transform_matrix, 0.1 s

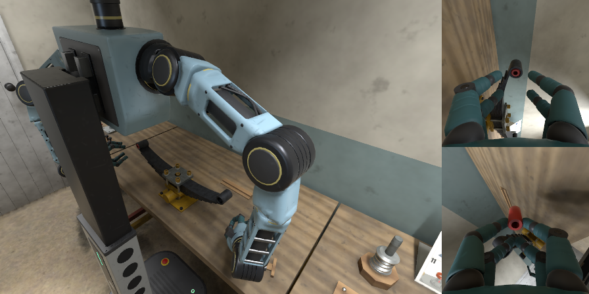R 176 -347 127, 65 60 -46, -67 18 -72, 17, tips 19 -16 130, 19 17 131, -19 4 131, -19 -6 131. L 116 288 170, 99 -14 -2, 2 0 100, 40, tips 19 28 131, 19 -28 131, -19 -28 131, -19 28 131. Base. Camera -245 -627 740, 64 56 -52, 66 -75 2
right matrix: 0.345 -0.673 0.655 0.176 -0.779 0.184 0.599 -0.347 -0.523 -0.717 -0.461 0.127; gripper: 0.017; thumb: 0.019 -0.016 0.130; index: 0.019 0.017 0.131; middle: -0.019 0.004 0.131; ring: -0.019 -0.006 0.131
left matrix: 0.140 0.015 0.990 0.116 0.990 -0.002 -0.140 0.288 0.000 1.000 -0.015 0.170; gripper: 0.040; thumb: 0.019 0.028 0.131; index: 0.019 -0.028 0.131; middle: -0.019 -0.028 0.131; ring: -0.019 0.028 0.131
base: 0.000 0.000 0.000

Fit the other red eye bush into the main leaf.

right matrix: 0.410 -0.524 0.747 0.154 -0.819 0.150 0.554 -0.322 -0.402 -0.838 -0.367 0.137; gripper: 0.002; thumb: 0.019 -0.002 0.124; index: 0.019 -0.008 0.119; middle: -0.019 -0.020 0.115; ring: -0.019 0.019 0.116
left matrix: 0.140 0.016 0.990 0.116 0.990 -0.002 -0.140 0.288 0.000 1.000 -0.016 0.170; index: 0.019 -0.029 0.131
